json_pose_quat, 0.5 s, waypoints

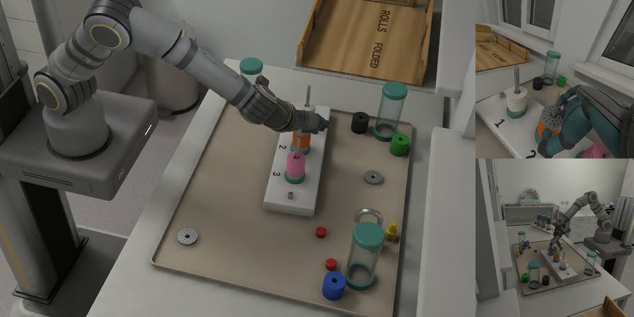R 552 142 97, -13 48 -87, 97 25 0, 32, tips 12 9 91, 13 69 92, 5 37 60. Base. Camera 687 -839 969, -20 68 -70, 96 28 0
{"arm": {"position": [0.552, 0.142, 0.097], "rotation": [0.205, -0.590, -0.765, -0.158], "gripper": 0.032, "thumb": [0.012, 0.009, 0.091], "index": [0.013, 0.069, 0.092], "middle": [0.005, 0.037, 0.060]}, "base": [0.000, 0.000, 0.000]}

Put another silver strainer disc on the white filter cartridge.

{"arm": {"position": [0.619, 0.115, 0.119], "rotation": [0.168, -0.696, -0.677, -0.171], "thumb": [0.013, 0.009, 0.091], "index": [0.012, 0.070, 0.092], "middle": [0.005, 0.037, 0.062]}}
